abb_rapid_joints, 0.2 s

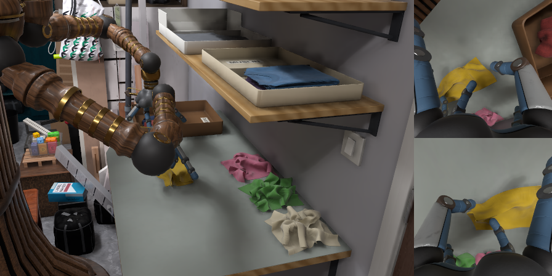R joints 31 64 -97 116 63 -95 45, 520 -3 858, 0 0 -100, 77 64 0, 53, tips 0 -37 179, 146 0 157, 0 36 179, -146 0 158. L joints 62 86 -108 131 75 -79 -5, 499 250 913, 0 -1 -100, -26 97 -1, 54, tips 0 36 179, 146 0 158, 0 -37 179, -146 0 157. Torso joints 351. Camera 379 -1275 1552, 21 89 -41, 98 -22 3
T_ROB_R: MoveAbsJ [31.1,63.5,-97.3,115.5,62.9,-95.1,45.1], vmax, fine, tool0;
T_ROB_R: g_MoveTo 53.4;
T_ROB_R: Set_thumb [0.0,-36.6,178.9];
T_ROB_R: Set_index [146.1,-0.2,157.5];
T_ROB_R: Set_middle [0.3,36.4,179.0];
T_ROB_R: Set_ring [-145.9,0.0,157.7];
T_ROB_L: MoveAbsJ [62.5,85.8,-107.6,130.9,74.9,-79.2,-4.7], vmax, fine, tool0;
T_ROB_L: g_MoveTo 53.7;
T_ROB_L: Set_thumb [0.0,36.3,178.9];
T_ROB_L: Set_index [146.1,0.1,157.6];
T_ROB_L: Set_middle [0.0,-37.0,178.8];
T_ROB_L: Set_ring [-145.5,0.0,157.4];
Set_torso [350.7];

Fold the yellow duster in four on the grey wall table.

T_ROB_R: MoveAbsJ [30.7,65.1,-98.3,115.4,63.9,-93.6,37.6], vmax, fine, tool0;
T_ROB_R: g_MoveTo 53.6;
T_ROB_R: Set_thumb [0.0,-36.2,179.0];
T_ROB_R: Set_index [146.4,-0.2,157.7];
T_ROB_R: Set_middle [0.3,35.8,178.9];
T_ROB_R: Set_ring [-145.9,0.0,157.9];
T_ROB_L: Set_thumb [0.0,36.9,178.9];
T_ROB_L: Set_index [146.1,0.1,157.7];
T_ROB_L: Set_middle [0.0,-37.2,178.7];
T_ROB_L: Set_ring [-145.6,0.0,157.3];
